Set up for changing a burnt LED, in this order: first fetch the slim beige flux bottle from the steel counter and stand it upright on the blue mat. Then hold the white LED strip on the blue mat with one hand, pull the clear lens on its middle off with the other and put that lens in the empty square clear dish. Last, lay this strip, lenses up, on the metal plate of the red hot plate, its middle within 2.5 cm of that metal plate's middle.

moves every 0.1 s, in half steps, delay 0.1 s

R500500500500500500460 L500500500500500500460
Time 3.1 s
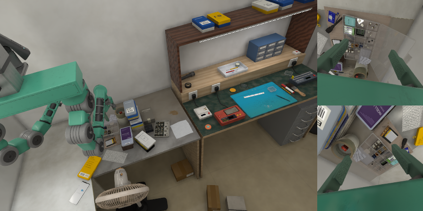C544 R375750500497600506470505405104e374717407 L306747516504600504480497598104e272710428

R503500517497506499460 L493498495499486498460
R510500541494514497460 L482496485500466496460
R514500568490522494500 L468492477498444492500
R520502586487528494460 L461492469497430490460
R522502596486530492460 L456490468496422489460
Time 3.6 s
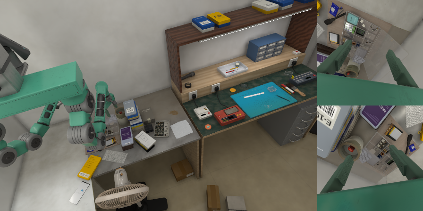C544 R378750512500600499456499410084e375718424 L300746512508600505446500584079e269713423

R522500601486532492460 L455490466493418488460
R521500599486532492465 L455490466493418488460
R523500598486532492500 L455490466493418488465
R523506595488532491500 L456490465490418487500
R521514592488532491500 L456492465490422487500
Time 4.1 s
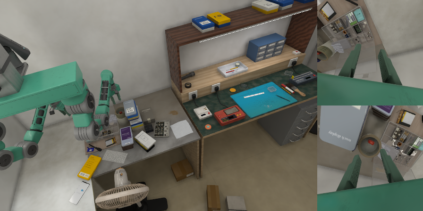C544 R384751538505599484432491427040e376711456 L288743503515599507404513525034e264718412

R520524586488530488500 L457492467488424488500
R521532580488530488500 L460492468488426488500
R520542570490528487500 L460490470487428486500e495502468
R521558555489528485500 L458490469486426485500
R515576538489530485500e503508540 L456490465485422486500e498492462
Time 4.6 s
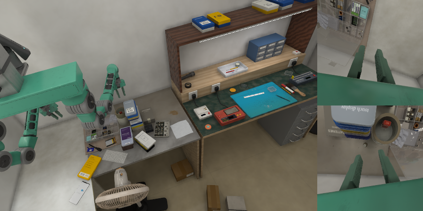C544 R389760557509595470414492449040e378708482 L277740495521597510413524458026e262720403

R514588520491530484500e502502524 L455490466485422486500e502486460
R510594506491528484500 L454492465482420485500
R507586500490524487500e499504519 L454490465481420483500e508488465
R505560501494516490500 L455488466481422483500
R504532500497508495500 L456490465480422482500
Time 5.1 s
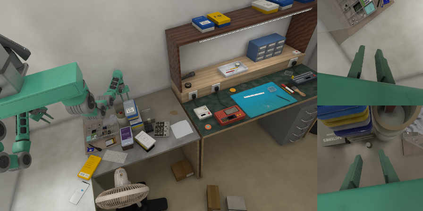C544 R392780560512591460405499470040e379707492 L265737486527595512467522408026e263717394

L456490465478422483500e514490476
Re500452504 L457490467477424481500e516482479
L460492468478430483500
L466494474483440487500
Re500458504 L476494482488456491500
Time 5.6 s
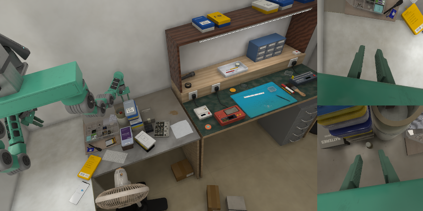C544 R392782559512591459404500471040e379706492 L254735477533593515533504406026e267715389

L488498491493478495500
hold
L500500500
hold
hold
R502520492
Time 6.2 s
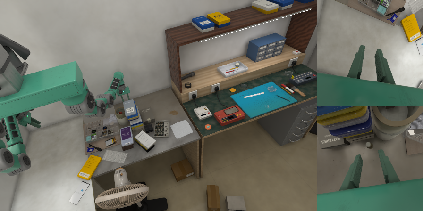C544 R392782559512591459404500471040e379706492 L253734476534593515542500409026e268715388

R507548480
R509570467
R510576466
R510568473502500499500
R508552479
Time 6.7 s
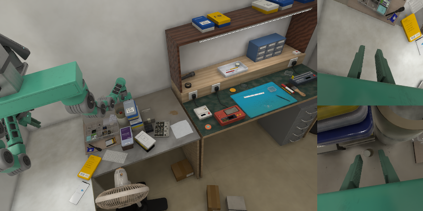C544 R394797553512590459404500471040e379712488 L253734476534593515542500409026e268715389

R505530488
R501512495
hold
R500498500500500500478
hold
hold
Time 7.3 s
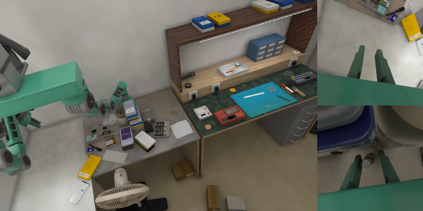C544 R395801551512591460404500471040e379713487 L253734476534593515542500409026e268715389

hold
hold
hold
hold
hold
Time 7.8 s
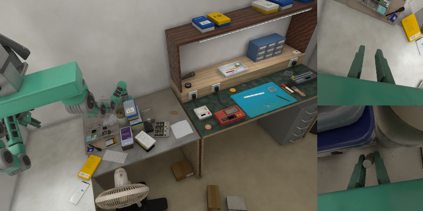C544 R395801551512591460404500471021e379713487 L253734476534593515542500409026e268715389

hold
hold
R499470503
R500438507500502500500
R495410512500508500500
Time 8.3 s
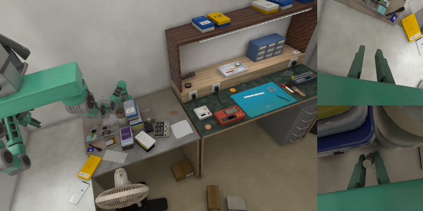C544 R395795552512591460404500472021e379714486 L253734476534593515542500409026e268715389

R494398513500518500500
R491394517500536500500
R490404518498552501500
R485420514498560501500
R483432507498560501500
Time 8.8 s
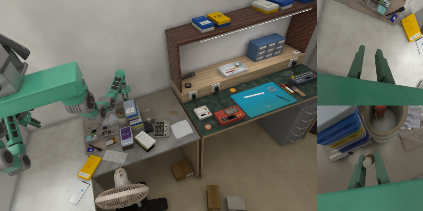C544 R392770556498591459400500506021e382707488 L253734476534593515542500409026e268715389

R480450498498560501500
R480458493498560501500
R478462490498560501500
R478464490500560500500
R478466490500560500500
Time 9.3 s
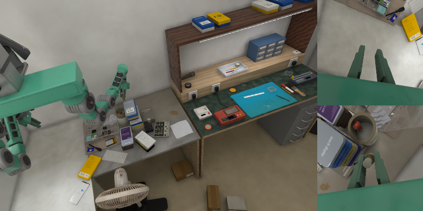C544 R387759554476591466418500557021e384702483 L253734476534593515542500409026e268715389

R477466488498560501500
R472464484498560501500
R466464478498560501500
R460464470500560500500
R455464466500560500500
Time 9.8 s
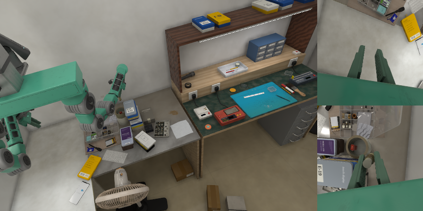C544 R379749549462591484460500592021e383707468 L253734476534593515542500409026e268715389

R448464459498558501500
R442464453498558501500
R432466443498558501500
R424470438498552501500
R418474435498542501500
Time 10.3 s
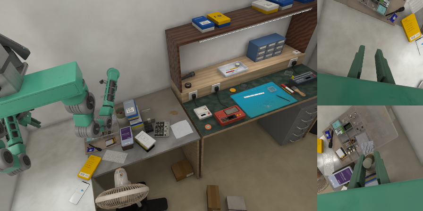C544 R362740536458591505510499599021e377721447 L253734476534593515542500409026e268715389

R414480432498532501500
R414488432498524501500
R411492431498518501500
R411494431500514500500
R411494431500512500500
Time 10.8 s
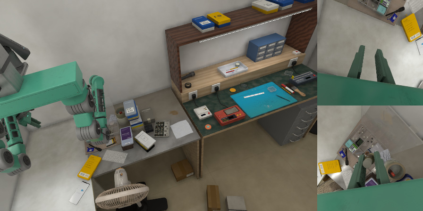C544 R339736518460591514532499595021e376728429 L253734476533593515542500409026e268715389

R412492433498514501500
R412492433498514501500
R412494433500514500500
R415494434500514500500
R428494445498512501500
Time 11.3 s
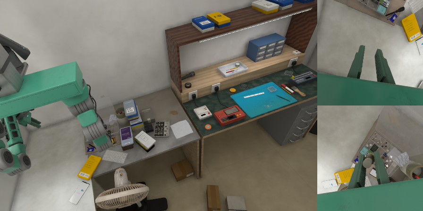C544 R316734501463591519544499590021e383729423 L253734476533593515542500409026e268715389

R446496460499508503500
R469498479
hold
hold
R500500500
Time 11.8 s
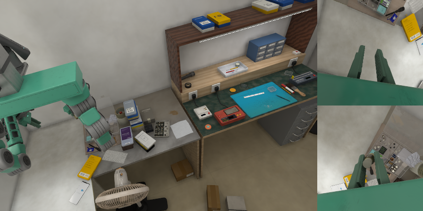C544 R309733495463591520548500588021e384730424 L253734476534593515542500409026e268715389

hold
B500499500
B498495501
B496490502
B494485502
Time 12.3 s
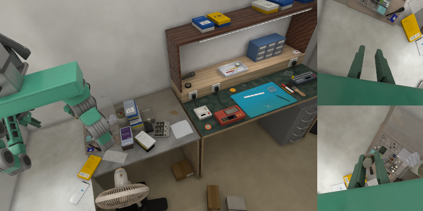C544 R311733495462590520547500588021e386730424 L254734476533593516542500409026e270715388

B493480503
B491475504
B489471504
B487466505
B486462506
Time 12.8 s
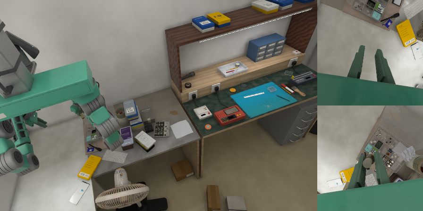C544 R325733494462591519546500589021e402730424 L269734474533593516543500410026e286715387

B484458506
B483454507
B482450508
B480447508
B479444508
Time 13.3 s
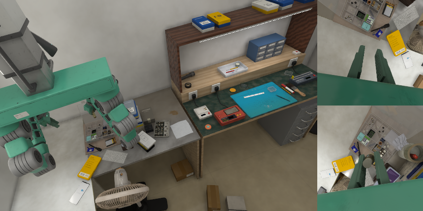C544 R351733493462591518543500590021e429730424 L295734471533593517546500411026e314715384

B478441509
B478439509
B477436510
B476435510
B475433510
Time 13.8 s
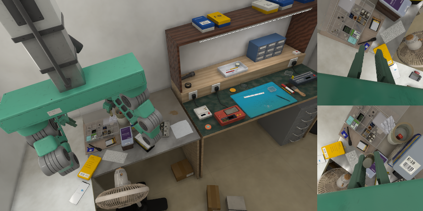C544 R385733492461591517540500592021e466730427 L330734468532593518549500413026e352715382

B475432510
B475432510
B475432510
B475431511
B475432511
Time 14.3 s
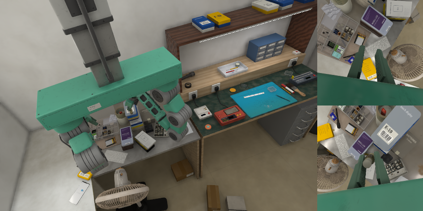C544 R422733492460591515536500593021e506730430 L369734466531593519553500415026e394715381

B475433510
B476434510
B476435510
B477437509
B478440509
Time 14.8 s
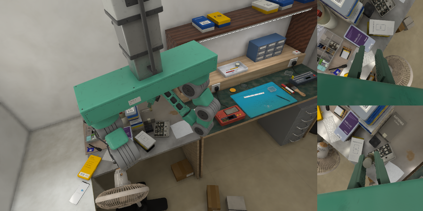C544 R458733494460591514533500594021e543730436 L405734466531593521556500417026e434715382

B479442509
B480446508
B481449507
B482452507
B484457507
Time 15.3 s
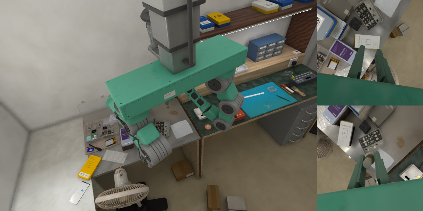C544 R487733497459591513530500595021e574730441 L435734467530593522558500419026e466715384

B485460506
B487465505
B489469505
B490474504
B492479503
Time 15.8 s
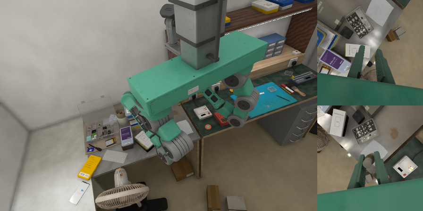C544 R505733499459591512528500596021e594730445 L454734469530593522560500420026e487715386

B494484503
B496488502
B497493501
B499497500
B498496501
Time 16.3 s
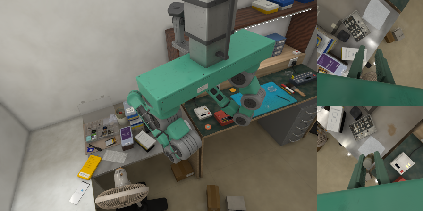C544 R511733500459591512527500596021e600730446 L460734469529593522560500420026e493715387

B496492501
B494486502
B492480503
B490475504
B488470505
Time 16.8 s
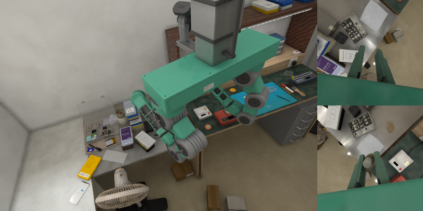C544 R519733500459590511526500596021e608730448 L468734469529593523561500421026e503715387

B486465506
B484461506
B482457507
B481454507
B480450508
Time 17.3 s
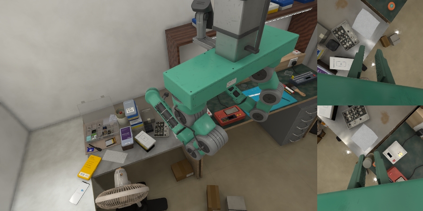C544 R541733503459591510524500597021e632730452 L491734470529593523563500422026e528715389

B478446509
B476443509
B475440509
B475438510
B475437510
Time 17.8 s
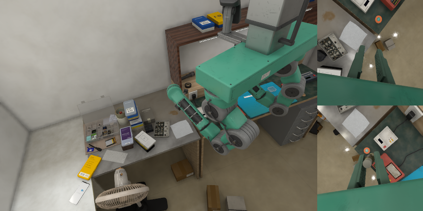C544 R573733507458591509521500598021e665730460 L524734473528593524566500425026e563715393

B474435510
B473434511
B473433511
B472432511
B472433511
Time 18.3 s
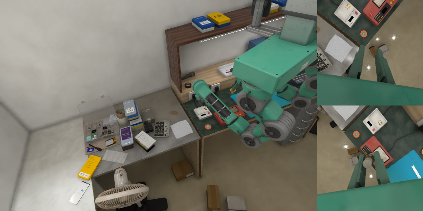C544 R609733514458591507516500599021e703730471 L561734478527593525569500427026e604715400

B473434510
B474434510
B474435510
B474437510
B475439510
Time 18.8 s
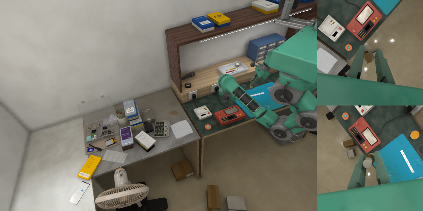C544 R644733522458591505513500599021e740730482 L598734484526593526572500430026e643715408

B477443510
B478446509
B479448508
B480451507
B481455507
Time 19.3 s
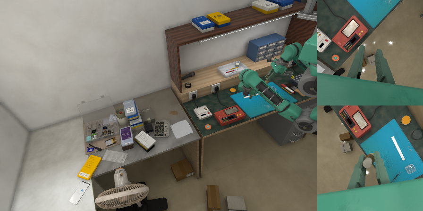C544 R673733530458591504509500600021e770730493 L628734490525593527574500433026e676715415

B483460507
B486465506
B488469505
B489473504
B491478503
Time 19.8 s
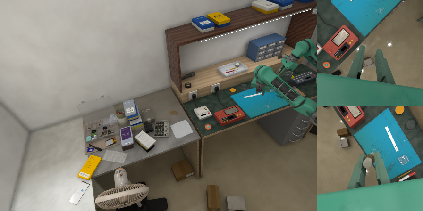C544 R691733535458591503507500600021e788730501 L647734495524593528575500434026e696715421

B493484503
B495489502
B497494501
hold
hold
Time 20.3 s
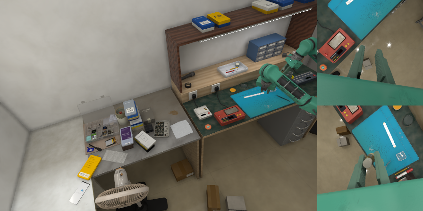C544 R696733537458591503506500600021e794730503 L653734496524593528576500435026e702715422

hold
hold
hold
hold
hold
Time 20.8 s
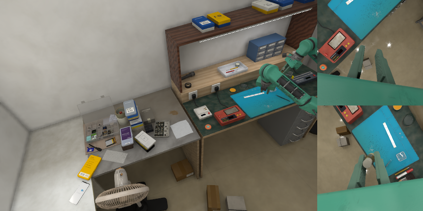C544 R696733536458590503506500600021e794730503 L652734496524593528576500435026e702715422

R500504500 L500504500
R500514500e500514500 L500514500e500514500
R500524500e498526501 L500524500e500526500
R500534500e498536501 L500534500e500536500
R500542500e502540499 L500542500e500542500
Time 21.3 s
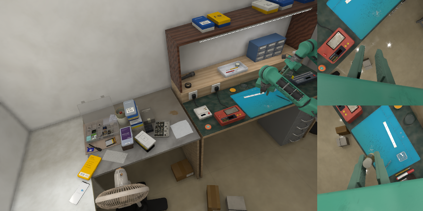C544 R696738537457590503506500600021e794734503 L652739496524593528576500435026e702720422

R500554500e505544497 L500554500e502550499
R500554500e505546497 L500554500e502550499
R500550500e503546498 L500550500e500550500
R500546500e500546500 L500544500e500546500
R500544500e498546501 L500542500e500544500
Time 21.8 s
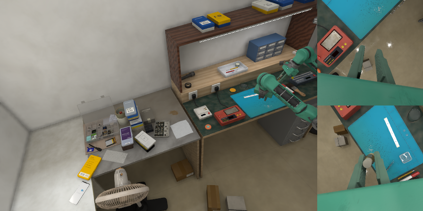C544 R696752537458591503506500600021e795746502 L652753496524593528576500435026e703733422

R500542500e498546501 L500544500e500544500
R502544499e500546500 L500546500e500546500
R500546500e500546500 L500546500e500546500
R500546500e500546500 L500544500e500544500
R500544500e500546500 L500544500e500544500
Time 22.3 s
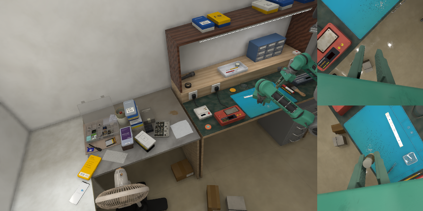C544 R696764537458590503506500600021e795758502 L652764496524593528576500435026e703745422

R500546500e500546500 L500548500e500548500
R500548500e500546500 L500548500e500548500
R500546500e500546500 L500546500e500546500
R500546500e500546500 L500546500e500546500
R500544500e498546501 L500544500e500544500
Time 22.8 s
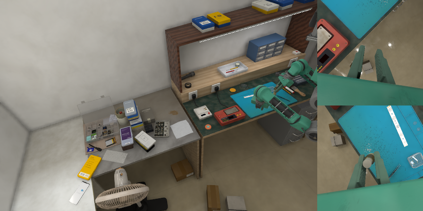C544 R696776537458590503506500600021e795770502 L652777496524593528576500435026e703757422

R500542500e498546501 L500542500e498544501
R500544500e500546500 L500544500e500546500
R500542500e498546501 L500544500e500544500
R500534500e495544503 L500534500e498536501
R500524500e493534504 L500524500e498526501
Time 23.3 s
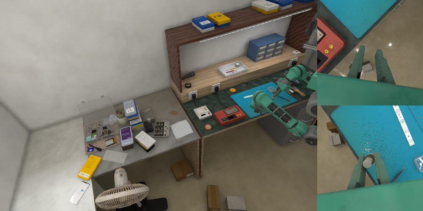C544 R696787536458591503507500600021e794782503 L652788496524593528576500435026e702768422

R500514500e497518502 L500512500
R500504500 L500506500
hold
hold
hold
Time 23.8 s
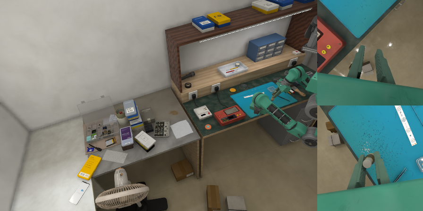C544 R696788537458590503506500600021e794785503 L652789496524593528576500435026e702770422

R504524502
R506544503
R507550505
R505542504500500500500
R502534503
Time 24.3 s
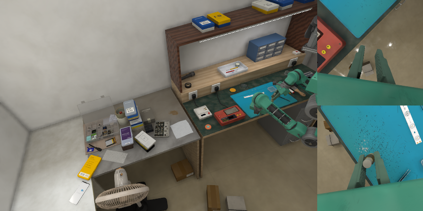C544 R697797537458591503506500600021e799785500 L652789496524593528576500435026e702770422

R500528500500500500521
R502518499
hold
hold
hold
